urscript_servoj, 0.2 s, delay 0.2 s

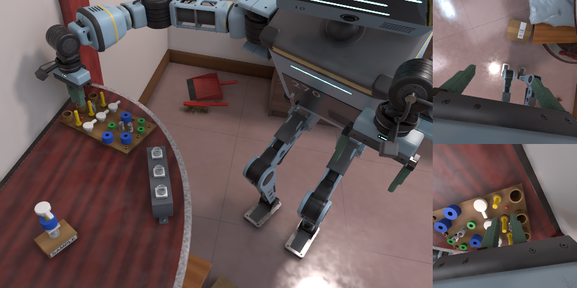R joints 111 73 -75 68 86 -86 -13, 521 -625 93, 0 0 -100, 13 -99 0, 22. L joints 151 53 -83 131 116 -99 81, 380 206 298, 0 0 -100, 0 -100 0, 110. Torso joints 210. Base. Camera 961 229 805, -59 -40 -70, -63 77 9
servoj([1.9309, 1.2770, -1.3077, 1.1831, 1.4981, -1.5050, -0.2338]) # right
rq_move(205) # right
servoj([2.6304, 0.9225, -1.4500, 2.2866, 2.0313, -1.7306, 1.4161]) # left
rq_move(0) # left
set_torso([0.210])
set_base([0.000, 0.000, 0.0000])

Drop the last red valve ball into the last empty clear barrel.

servoj([1.9321, 1.2651, -1.3072, 1.1459, 1.4938, -1.5090, -0.2519]) # right
set_base([0.000, 0.000, -0.0001])
